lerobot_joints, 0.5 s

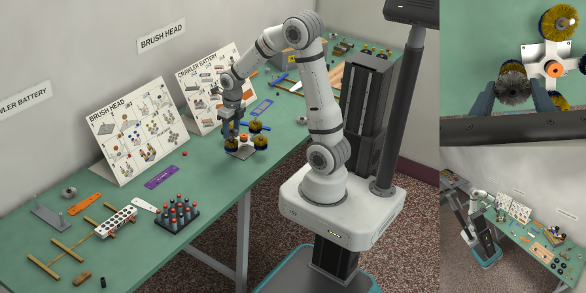R joints 92 15 125 0 40 -3, 43 -407 127, 0 0 -100, -100 0 0, 50. Torso joints 416. Base. Camera 1353 612 1239, -63 -52 -58, -63 77 0
{"j1.pos": 92.4, "j2.pos": 14.8, "j3.pos": 125.0, "j4.pos": 0.1, "j5.pos": 40.0, "j6.pos": -2.7, "grip.pos": 46, "t1.pos": 416.2, "forward.pos": 0.0, "left.pos": 0.0, "turn_left.pos": 0.0}

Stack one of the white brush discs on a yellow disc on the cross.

{"j1.pos": 92.4, "j2.pos": 17.2, "j3.pos": 126.0, "j4.pos": 0.2, "j5.pos": 36.6, "j6.pos": -2.7, "grip.pos": 43, "t1.pos": 416.2, "forward.pos": 0.0, "left.pos": 0.1, "turn_left.pos": 0.0}
